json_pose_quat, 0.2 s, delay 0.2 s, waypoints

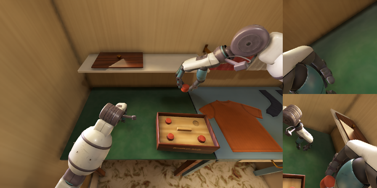R 577 -214 341, 1 1 -100, 50 86 2, 26, tips 21 33 153, 30 80 155, 5 78 155. L 580 117 51, 1 0 -100, -100 -5 -1, 17, tips 21 -39 153, 30 -76 154, 6 -77 154. Base. Head 0 46. Camera 186 0 684, 70 0 -72, 0 -100 0
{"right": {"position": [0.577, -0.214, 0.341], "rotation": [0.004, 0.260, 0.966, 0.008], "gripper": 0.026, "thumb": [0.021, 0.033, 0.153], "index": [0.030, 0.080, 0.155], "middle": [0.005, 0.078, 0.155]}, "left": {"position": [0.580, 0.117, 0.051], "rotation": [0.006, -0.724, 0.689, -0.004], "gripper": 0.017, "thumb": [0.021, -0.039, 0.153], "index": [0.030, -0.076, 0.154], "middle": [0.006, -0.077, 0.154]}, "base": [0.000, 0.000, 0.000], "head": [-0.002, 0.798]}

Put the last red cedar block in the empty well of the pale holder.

{"right": {"position": [0.557, -0.274, 0.291], "rotation": [-0.003, 0.203, 0.979, 0.009], "gripper": 0.011, "thumb": [0.022, 0.045, 0.151], "index": [0.029, 0.070, 0.152], "middle": [0.006, 0.077, 0.154]}, "left": {"position": [0.581, 0.117, 0.050], "rotation": [0.010, -0.726, 0.688, -0.009], "thumb": [0.022, -0.040, 0.153], "index": [0.030, -0.076, 0.155], "middle": [0.006, -0.077, 0.155]}}
